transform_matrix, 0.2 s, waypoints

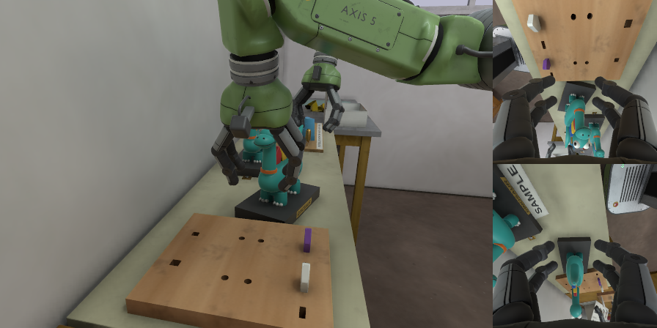R 505 -28 135, 3 29 -96, -99 10 0, 60, tips 18 -38 146, 18 38 147, -18 38 147, -18 -37 146. L 491 345 131, 5 -29 -95, 99 17 0, 60, tips 19 38 147, 18 -38 147, -18 -37 147, -18 38 147. Base. Camera 318 756 299, 41 -85 -33, -90 -44 1
right matrix: -0.097 -0.995 0.030 0.505 -0.951 0.102 0.292 -0.028 -0.293 0.000 -0.956 0.135; gripper: 0.060; thumb: 0.018 -0.038 0.146; index: 0.018 0.038 0.147; middle: -0.018 0.038 0.147; ring: -0.018 -0.037 0.146
left matrix: -0.161 0.986 0.049 0.491 0.941 0.169 -0.293 0.345 -0.297 -0.001 -0.955 0.131; gripper: 0.060; thumb: 0.019 0.038 0.147; index: 0.018 -0.038 0.147; middle: -0.018 -0.037 0.147; ring: -0.018 0.038 0.147
base: 0.000 0.000 0.000

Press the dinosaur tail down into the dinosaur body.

right matrix: -0.097 -0.995 0.030 0.494 -0.954 0.102 0.282 -0.052 -0.284 -0.001 -0.959 0.151; thumb: 0.018 -0.037 0.146; index: 0.018 0.037 0.147
left matrix: -0.157 0.986 0.048 0.491 0.945 0.164 -0.283 0.344 -0.287 0.001 -0.958 0.131; middle: -0.018 -0.038 0.147
